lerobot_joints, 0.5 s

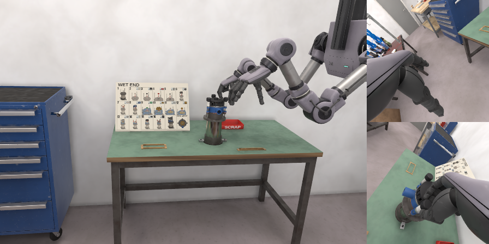R joints 17 7 113 1 -93 9, 530 -322 287, 0 -1 -100, 99 -16 0, 27, tips 15 26 124, 22 68 125, 5 68 125, -12 42 57, -27 39 52. L joints 39 3 105 3 -107 1, 590 286 412, 0 0 -100, -100 0 0, 96, tips 15 12 123, 26 -105 124, 5 -106 125, -16 -106 122, -40 -102 103. Torso joints 518. Base. Camera 900 1314 653, -7 -95 -30, -100 6 4
{"right_j1.pos": 17.1, "right_j2.pos": 7.5, "right_j3.pos": 112.5, "right_j4.pos": 1.0, "right_j5.pos": -93.2, "right_j6.pos": 9.4, "right_grip.pos": 28, "right_thumb_x.pos": 15.2, "right_thumb_y.pos": 26.2, "right_thumb_z.pos": 124.2, "right_index_x.pos": 22.3, "right_index_y.pos": 67.6, "right_index_z.pos": 125.4, "right_middle_x.pos": 5.0, "right_middle_y.pos": 68.0, "right_middle_z.pos": 125.2, "right_ring_x.pos": -11.7, "right_ring_y.pos": 42.0, "right_ring_z.pos": 56.9, "right_little_x.pos": -27.5, "right_little_y.pos": 39.0, "right_little_z.pos": 51.5, "left_j1.pos": 39.2, "left_j2.pos": 2.9, "left_j3.pos": 105.3, "left_j4.pos": 3.1, "left_j5.pos": -107.5, "left_j6.pos": 0.8, "left_grip.pos": 100, "left_thumb_x.pos": 15.0, "left_thumb_y.pos": 12.0, "left_thumb_z.pos": 123.1, "left_index_x.pos": 25.9, "left_index_y.pos": -105.5, "left_index_z.pos": 124.4, "left_middle_x.pos": 5.0, "left_middle_y.pos": -106.2, "left_middle_z.pos": 125.3, "left_ring_x.pos": -16.1, "left_ring_y.pos": -106.3, "left_ring_z.pos": 121.7, "left_little_x.pos": -39.7, "left_little_y.pos": -102.0, "left_little_z.pos": 103.2, "t1.pos": 518.1, "forward.pos": 0.0, "left.pos": 0.0, "turn_left.pos": 0.0}

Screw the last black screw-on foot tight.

{"right_j1.pos": 21.7, "right_j2.pos": 27.0, "right_j3.pos": 105.2, "right_j4.pos": 53.9, "right_j5.pos": -94.9, "right_j6.pos": -32.4, "right_grip.pos": 19, "right_thumb_x.pos": 15.2, "right_thumb_y.pos": 30.7, "right_thumb_z.pos": 124.2, "right_index_x.pos": 22.4, "right_index_y.pos": 63.2, "right_index_z.pos": 125.4, "right_middle_x.pos": 5.0, "right_middle_y.pos": 63.0, "right_middle_z.pos": 125.2, "right_ring_x.pos": -11.5, "right_ring_y.pos": 39.9, "right_ring_z.pos": 66.3, "right_little_x.pos": -27.3, "right_little_y.pos": 37.2, "right_little_z.pos": 59.4, "left_j1.pos": 39.2, "left_j2.pos": 2.9, "left_j3.pos": 105.3, "left_j4.pos": 3.1, "left_j5.pos": -107.5, "left_j6.pos": 0.8, "left_grip.pos": 100, "left_thumb_x.pos": 15.0, "left_thumb_y.pos": 12.0, "left_thumb_z.pos": 123.1, "left_index_x.pos": 25.9, "left_index_y.pos": -105.4, "left_index_z.pos": 124.4, "left_middle_x.pos": 5.0, "left_middle_y.pos": -106.2, "left_middle_z.pos": 125.3, "left_ring_x.pos": -16.1, "left_ring_y.pos": -106.3, "left_ring_z.pos": 121.7, "left_little_x.pos": -39.7, "left_little_y.pos": -102.0, "left_little_z.pos": 103.2, "t1.pos": 518.1, "forward.pos": 0.0, "left.pos": 0.1, "turn_left.pos": 0.0}
